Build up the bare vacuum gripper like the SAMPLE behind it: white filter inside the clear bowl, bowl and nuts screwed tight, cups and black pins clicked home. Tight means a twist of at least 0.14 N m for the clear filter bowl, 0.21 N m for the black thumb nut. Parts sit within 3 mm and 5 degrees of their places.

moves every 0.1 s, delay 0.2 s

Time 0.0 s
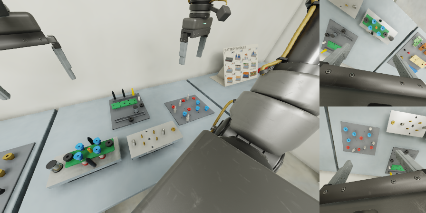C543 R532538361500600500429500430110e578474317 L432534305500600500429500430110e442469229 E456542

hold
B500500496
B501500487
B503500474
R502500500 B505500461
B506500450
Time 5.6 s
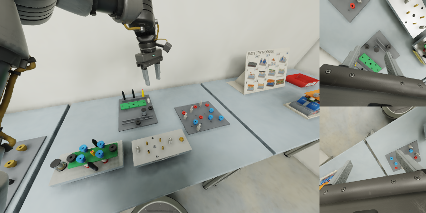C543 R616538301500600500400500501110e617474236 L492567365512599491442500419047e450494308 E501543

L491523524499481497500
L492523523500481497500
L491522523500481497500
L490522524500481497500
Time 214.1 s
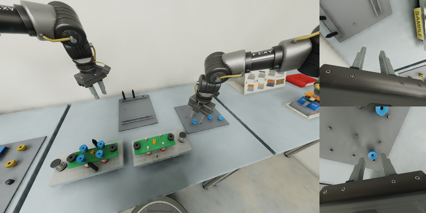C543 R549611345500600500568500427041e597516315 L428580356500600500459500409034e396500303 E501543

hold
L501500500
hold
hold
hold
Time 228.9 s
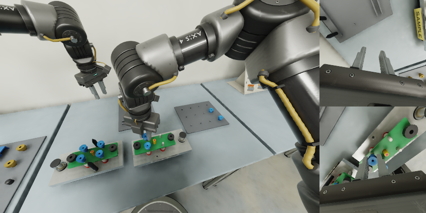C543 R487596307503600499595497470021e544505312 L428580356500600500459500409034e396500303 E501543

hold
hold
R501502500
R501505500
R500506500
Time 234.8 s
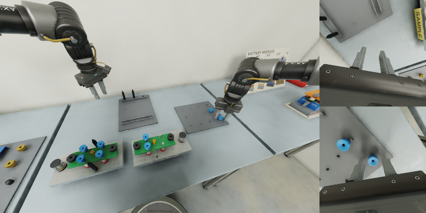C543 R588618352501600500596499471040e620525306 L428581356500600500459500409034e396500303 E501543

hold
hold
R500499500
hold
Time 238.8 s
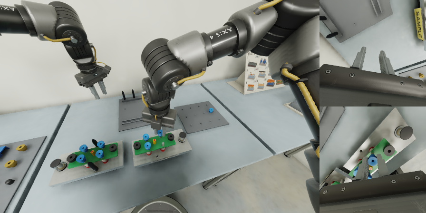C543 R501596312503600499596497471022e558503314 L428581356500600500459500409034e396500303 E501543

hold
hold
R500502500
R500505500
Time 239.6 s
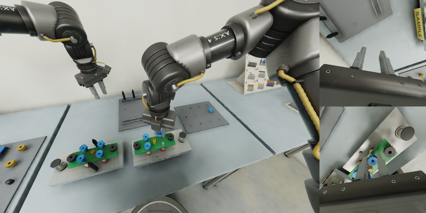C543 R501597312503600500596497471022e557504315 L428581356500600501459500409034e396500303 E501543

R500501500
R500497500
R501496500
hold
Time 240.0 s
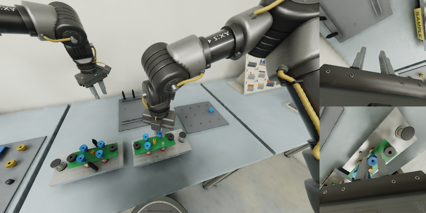C543 R501597312503600499596497471022e557504314 L428581356500600500459500409034e396500303 E501543

hold
R500498500
R500499500500500500510
R500499500500500500509
hold
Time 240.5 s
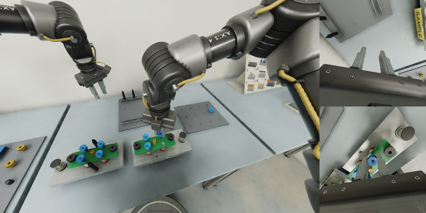C543 R501597312503600499596497471022e557504314 L428580356500600500459500409034e396500303 E501543

hold
R500499500
R501491499
R502482500
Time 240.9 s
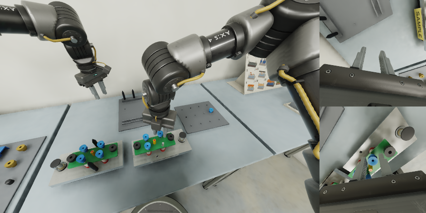C543 R501597312503600499596497471031e558504314 L428581356500600500459500409034e396500303 E501543

R508477505500498500500
R516478511500495500500
R528490520500490500500
R539503528500485500500e534499499
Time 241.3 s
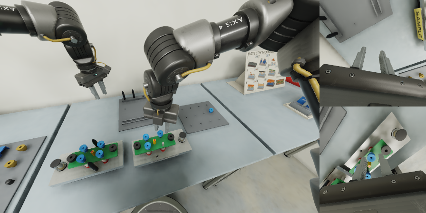C543 R506587315502600500597497476031e563499311 L428581356500600500459500409034e396500303 E501543

R544510531500484500500
R545511532500484501500
R544511531500483501500
R544511531500483500510
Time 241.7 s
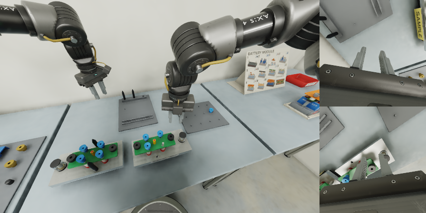C543 R522591326502600500600498496031e578501311 L428581356500600500459500409034e396500303 E501543

R543510531501484500500
R543510530501484500500e526506496
R544511531500483500500e523506496
R545511531500483500500
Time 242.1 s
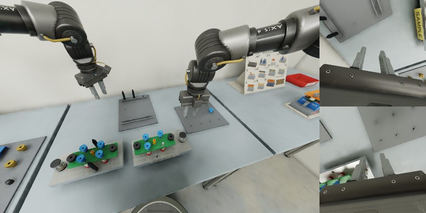C543 R540595340501600500598499520041e591504311 L428581356500600500459500409034e396500303 E501543

R544510531500483500500
R544510531501483500500
R543510531501484500500e517516502
R543511530500484500500e514518504
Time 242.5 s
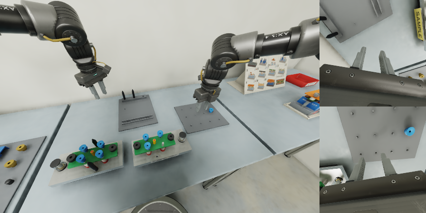C543 R559600353501600500590499544041e599508310 L428580356500600500459500409034e396500303 E501543

R542513530500483500500e512522506
R538516528500484500500
R526520519500489500500
R513521509501493500500
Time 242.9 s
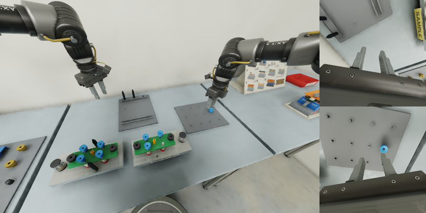C543 R576606366500600499577500563041e604517313 L428581356500600500459500409034e396500303 E501543

R503514502e504511503
Re502507502
hold
hold
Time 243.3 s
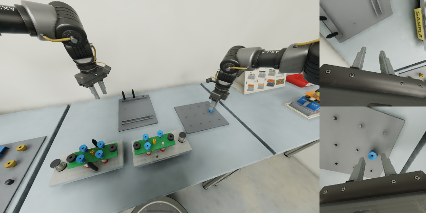C543 R580611368500600500573500568041e605521314 L428581356500600500459500409034e396500303 E501543

R499507500
R499515500
R500517500
R500513500e502511503
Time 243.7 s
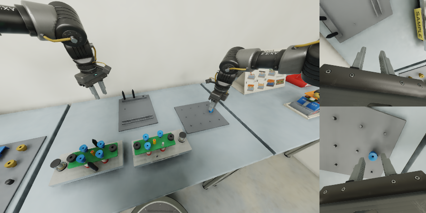C543 R580614368500600500573500568041e605523315 L428581356500600500459500409034e396500303 E501543

R500507500e502508502
Re501504501
R500500499
hold
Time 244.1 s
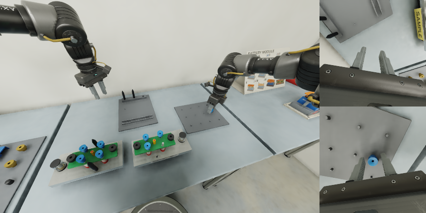C543 R580618368500600500573500568041e606527316 L428581356500600500459500409034e396500303 E501543

R500500500500500500460
hold
hold
hold
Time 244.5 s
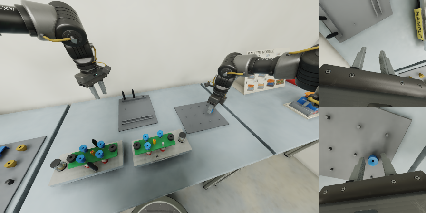C543 R580618368500600500573500568032e606527316 L428580356500600500459500409034e396500303 E501543

hold
hold
R500498500
R500493500
R499486499
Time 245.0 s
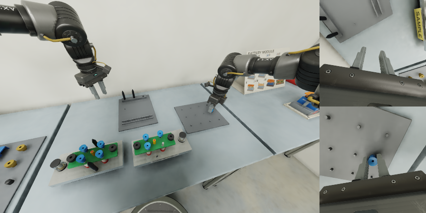C543 R580618368500600500573500568022e606526316 L428581356500600500459500409034e396500303 E501543

R495478496
R489473490
R477475479
R465482470
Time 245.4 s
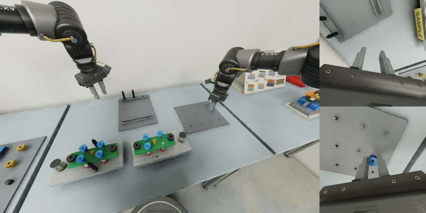C543 R577610366500600501573500568022e606521314 L428581356500600500459500409034e396500303 E501543

R459486465
R457487463
R457488463
R457488463
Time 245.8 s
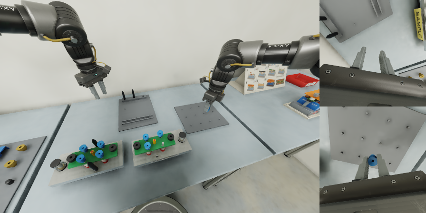C543 R559602350500600501573499568022e605516312 L428581356500600500459500409034e396500303 E501543

R456487463e478480499
R457487463e473474497
R456487463e471478499
R456488463e471485501
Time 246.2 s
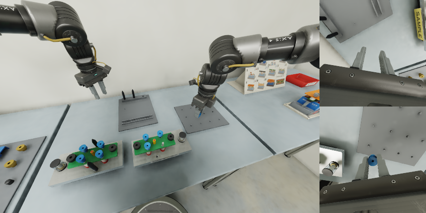C543 R544597337500600501573499568022e596508311 L428580356500600500459500409034e396500303 E501543

R457488463e469487501
R457487463e466487500
R457487463e464487499
R457488463e462488497
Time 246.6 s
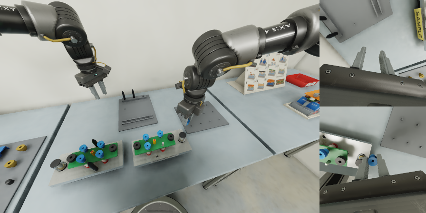C543 R525592321500600501573499568022e583502311 L428581356500600500459500409034e396500303 E501543

R457489464e460489496
R460493467e461492496
R472504476
R485515486
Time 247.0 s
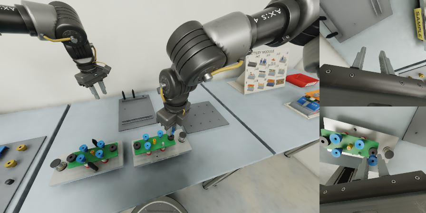C543 R506588305500600501573499568022e567497310 L428580356500600500459500409034e396500303 E501543

R495513495
hold
R500501500
R500500500
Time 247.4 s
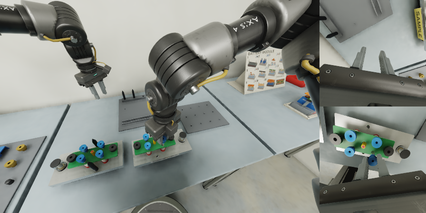C543 R504592302500600500573500568022e561499311 L428581356500600500459500409034e396500303 E501543

R500500500
R500504501
R500507501
R500507500
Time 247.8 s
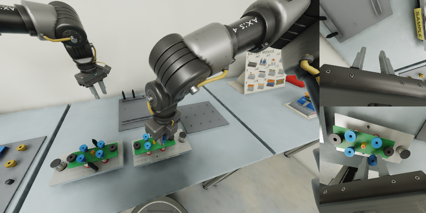C543 R504592303500600500573500568022e561500312 L428580356500600500459500409034e396500303 E501543

R500505500
R500505500
R500506499
hold
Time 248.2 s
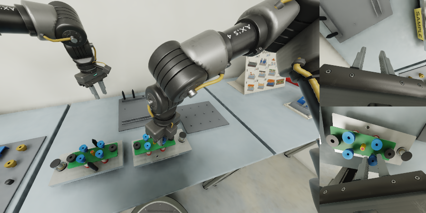C543 R504595303500600500573500568022e560501313 L428580356500600500459500409034e396500303 E501543

hold
R500500500
hold
hold
R500502500
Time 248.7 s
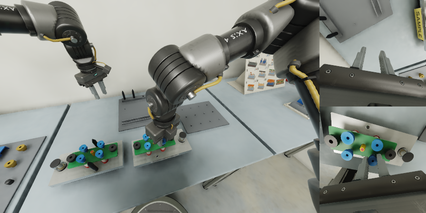C543 R504596303500600500573500568022e560502313 L428580356500600500459500409034e396500303 E501543

R500505500
R500506500
R500508500
hold
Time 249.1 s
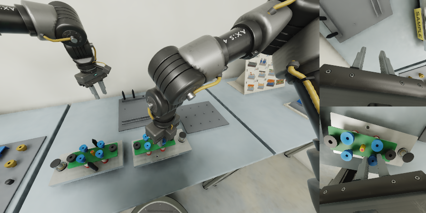C543 R504597303500600500573500568022e560503314 L428580356500600501459500409034e396500303 E501543

R500506500
R500502500
R500497500
R500496500
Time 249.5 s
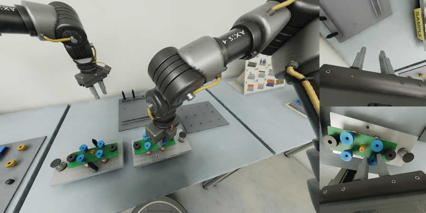C543 R504597303500600500573500568022e560503314 L428581356500600500459500409034e396500303 E501543

hold
hold
R500498500
R500499500500500500510
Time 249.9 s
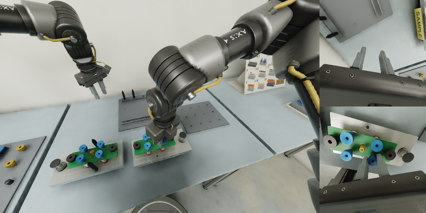C543 R504597303500600500573500568022e560503313 L428580356500600500459500409034e396500303 E501543

R500499500500500500509
hold
hold
R500499499 L500499501500499500500
R500491499 L501491504500498500500
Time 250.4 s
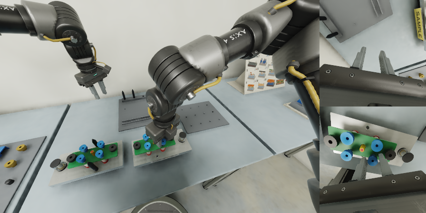C543 R504596303500600500573500568031e560502313 L428580356500600500459500409034e396500303 E501543

R502482500 L503485509499495499500
R509474503 L506491517499490498500
R519471506500501500500e526480486 L508502525499485498500
R534476512500503500500 L509510529499482498500
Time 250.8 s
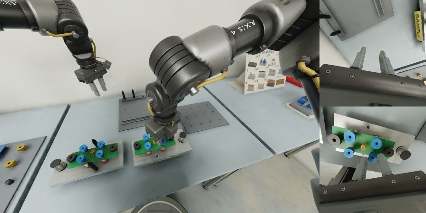C543 R505590303500600500573500568031e563498311 L429576360502600500467500406034e400499305 E501543

R547485516499504500500 L509512529500481497496
R554490518499504500500 L509512529500481497500
R555490517500503500500 L509512529500481497500
R554490517500503500500 L509512528501482497500
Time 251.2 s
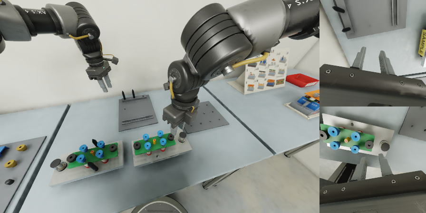C543 R525582310499600500577501564031e583495306 L433582374506600499497499400034e409506313 E501543

R555490517500504499500e547499479 L508512528501482497500
R554490518500504499500e541492471 L508511528501482497500
R554490518500504499500e537493471 L508512528501481498500
R553491517500504499500e532495473 L507514527502481498500
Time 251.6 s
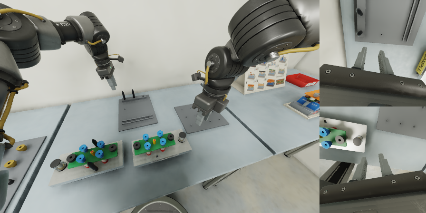C543 R549577318499600500580501560031e604494297 L437587386511599502524499403030e419514320 E501543

R550494516500503499500e527497476 L507517524502483497500
R535505512501502499500e519503487 L504521517501486498500
R518515507501502499500e511508499 L502521510501490499500
R507513503 L500514505501495499500
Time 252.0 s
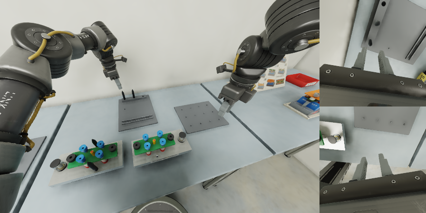C543 R565576323499600500582501557031e616494288 L439593394513599506544500410030e427524326 E501543

hold
R499500499500500500500
hold
hold
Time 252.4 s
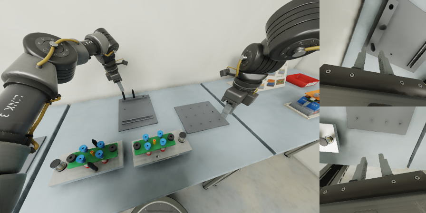C543 R567580324500600500583500556031e618496289 L439597395513599507548500412030e427527326 E501543

hold
L500512500
L501524499
L500528499
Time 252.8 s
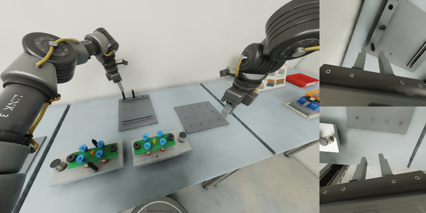C543 R567580324500600500583500556031e617496289 L439600395513599507548500412030e426528327 E501543

L500522500
L500513500
hold
hold
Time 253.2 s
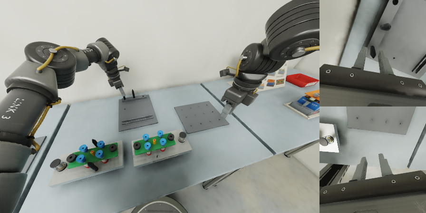C543 R567580324500600500583500556031e617496289 L440608395513599507548500412030e423532327 E501543

L500499500
hold
L500500500500500500470
hold
hold
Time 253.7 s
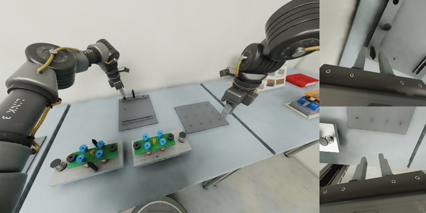C543 R567580324500600500583500556031e617496289 L440608395513599507548500412030e423533327 E501543

hold
hold
hold
L500498500
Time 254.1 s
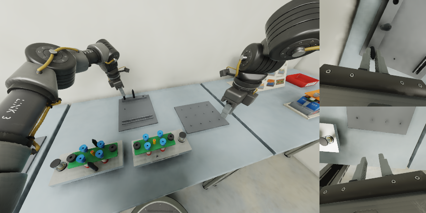C543 R567580324500600500583500556031e617496289 L440608395513599507548500412012e423533327 E501543

L500490500
L501480499
L505472492500497500500
L510470483500494500500
R500500499 L517476469500489500500
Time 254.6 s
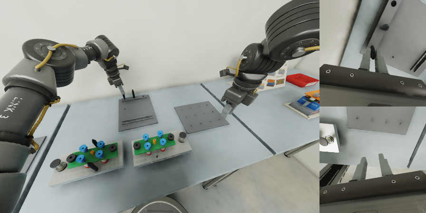C543 R567580324500600500583500556031e617496289 L440601394513599507549500413012e422528326 E501543

L524483458500485500500e462478483
L527486453500483500500e470474481
L529488450499483500500e482472482
L530488449499483499500e489476485
